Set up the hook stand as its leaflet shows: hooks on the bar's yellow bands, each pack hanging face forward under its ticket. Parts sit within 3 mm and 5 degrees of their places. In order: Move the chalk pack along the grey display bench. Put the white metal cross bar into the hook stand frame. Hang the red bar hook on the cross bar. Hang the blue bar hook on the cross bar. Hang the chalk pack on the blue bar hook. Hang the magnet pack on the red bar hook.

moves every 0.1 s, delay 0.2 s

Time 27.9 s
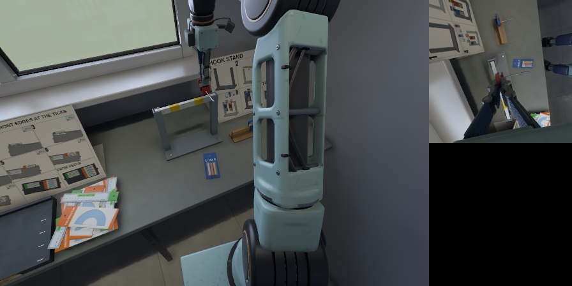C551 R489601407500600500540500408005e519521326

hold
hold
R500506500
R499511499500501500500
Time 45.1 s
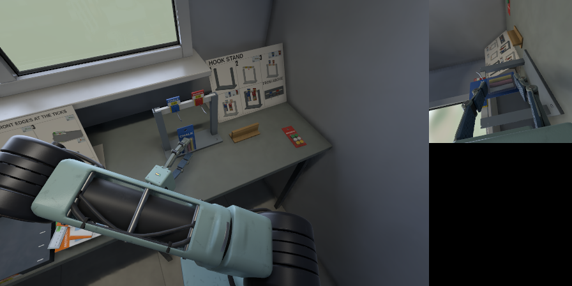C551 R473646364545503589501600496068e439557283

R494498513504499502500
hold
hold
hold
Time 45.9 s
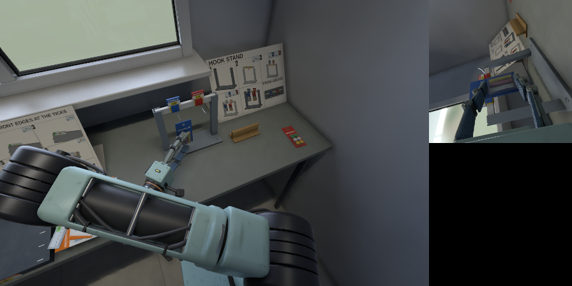C551 R470644370543495590496600507068e437563284

R495502508
R496504509
R496504510
R495503510
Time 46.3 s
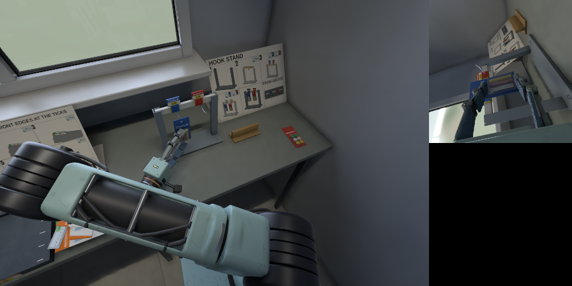C551 R468645374543496590497600506068e438563286

R495502512
R494501513
R494500513
R494500512
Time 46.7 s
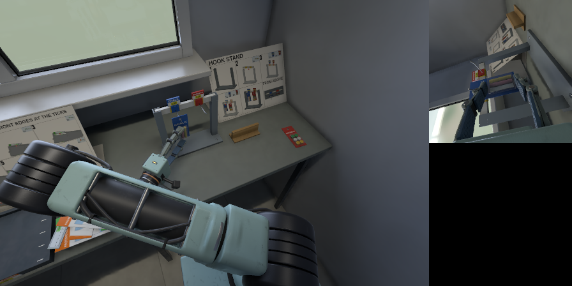C551 R466646379543496590497600506068e437565288

R496502508
R498503503
hold
hold
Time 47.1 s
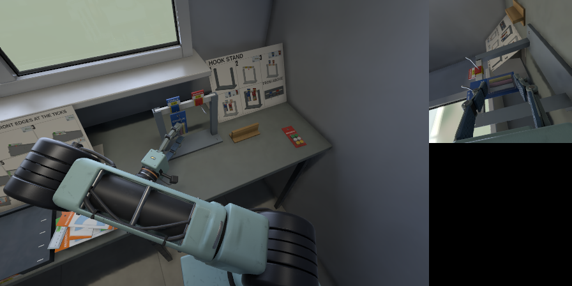C551 R464647383543496590497600506068e438567291

hold
R500500500500500500518
hold
hold
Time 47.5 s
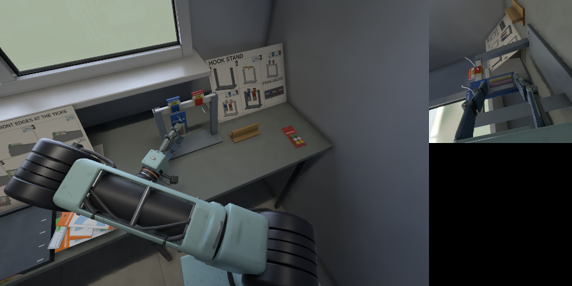C551 R464647383543496590497600506068e438567291

hold
hold
hold
R499500496
R496500490
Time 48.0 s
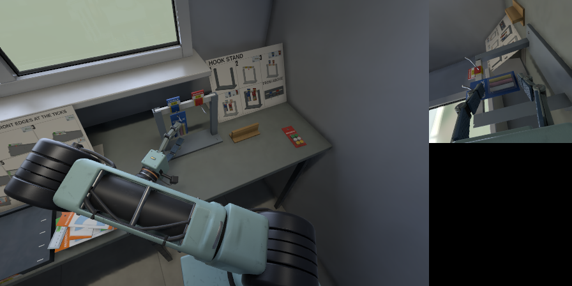C551 R464647383543496590497600506086e438567291

R492501482
R488501474
R493503477497500498478
R505506487493499496500
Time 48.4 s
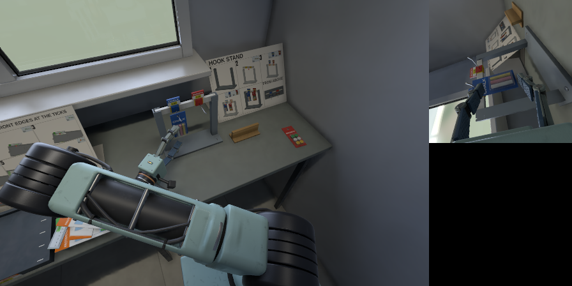C551 R461647377543496590497600506086e437567288

R519509500490497494500
R528511509487496493500
R533511513484496492500
R534511514484497492500
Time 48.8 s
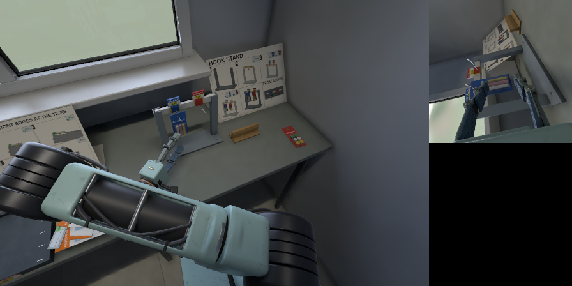C551 R465650373540504592503600494064e437563286

R535511513484497493500
R536510513483497493500
R538508513483498492500
R540505513484499492500
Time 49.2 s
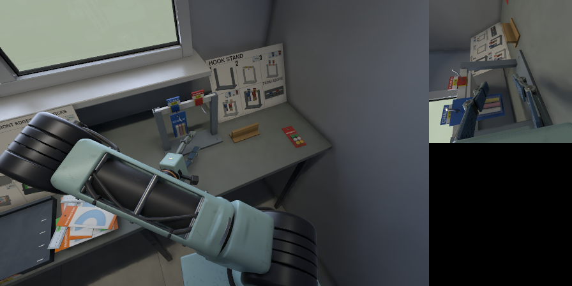C551 R480655379536521591515595471064e442557293

R542503513483500492500
R543501512483501493500
R545499512484501493500
R548497512484501492500
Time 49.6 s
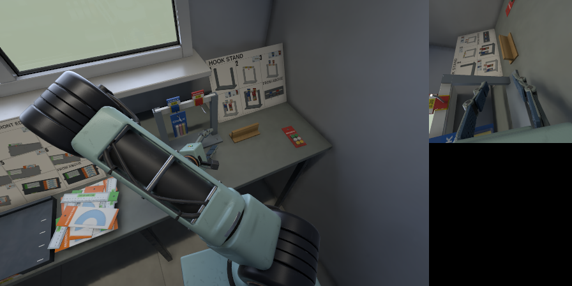C551 R498657384539539583526582449064e450548303

R549495512484502492500e525481515
R550494511484503492500e522484512
R550493511483503492500e519488511
R550494512484503492500
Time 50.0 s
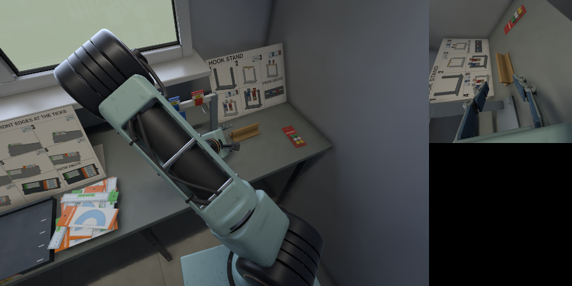C551 R519655389546553571533564431064e462539311

R549496512484503493500
R550499511484503493500
R550502511485502494500e496524518
R550506511485502495500e493534522
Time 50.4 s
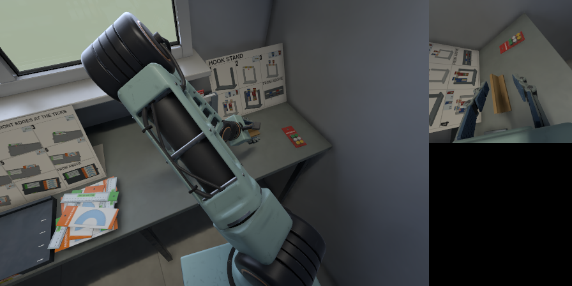C551 R541654393555564554536541416064e469536317

R551509511485502495500e496541527
R550512511486502496500e503542530
R550515510486502496528e512543533
R549518510487502497500
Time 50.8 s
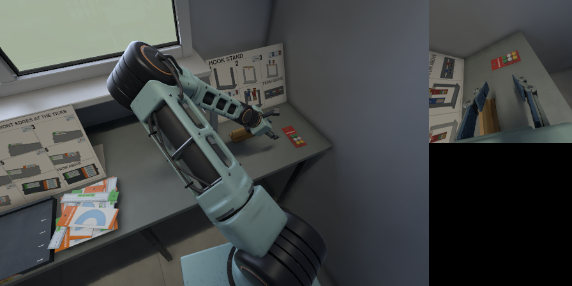C551 R563657398561570537535518408064e467549327

R542520510491502498500
R532522509496501499500
R518517506
R507508502
